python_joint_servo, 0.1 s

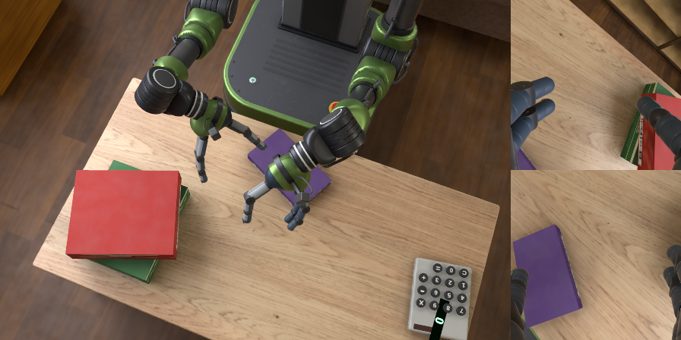R joints -4 10 107 65 -112 64, 532 -29 584, 35 52 -78, 73 -67 -12, 126, tips 0 -75 146, 12 74 146, -12 74 147. L joints -5 9 116 37 -63 116, 644 107 640, 63 -8 -77, 37 -84 39, 79, tips 0 49 145, 12 -47 147, -12 -47 147. Torso joints 245. Camera 952 213 1760, -33 -14 -93, -37 93 -1
right.servo_j([-0.067, 0.181, 1.874, 1.136, -1.950, 1.115])
right.gripper.move(0.126)
right.move_thumb(0.000, -0.075, 0.146)
right.move_index(0.012, 0.074, 0.146)
right.move_middle(-0.012, 0.074, 0.147)
left.servo_j([-0.090, 0.149, 2.024, 0.647, -1.106, 2.021])
left.gripper.move(0.079)
left.move_thumb(0.000, 0.049, 0.145)
left.move_index(0.012, -0.047, 0.147)
left.move_middle(-0.012, -0.047, 0.147)
torso.move(0.245)

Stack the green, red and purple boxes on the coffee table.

right.servo_j([-0.209, 0.124, 1.877, 1.048, -1.924, 1.042])
left.servo_j([-0.093, 0.149, 2.025, 0.640, -1.103, 2.030])
